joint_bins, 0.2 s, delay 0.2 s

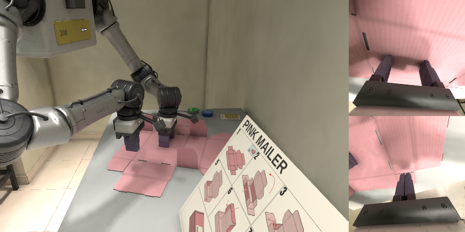R joints 34 45 -69 124 47 -90 73, 339 -170 90, 1 4 -100, -4 -100 -4, 0. L joints 27 15 -59 95 33 -98 57, 395 34 16, -5 0 -100, -3 -100 0, 66. Torso joints 424. Base. Camera 616 -825 483, -20 90 -38, 98 22 0

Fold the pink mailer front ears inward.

116 131 122 122 113 141 127 14 128 128 128 128 128 128 128 178 128 128 128 128
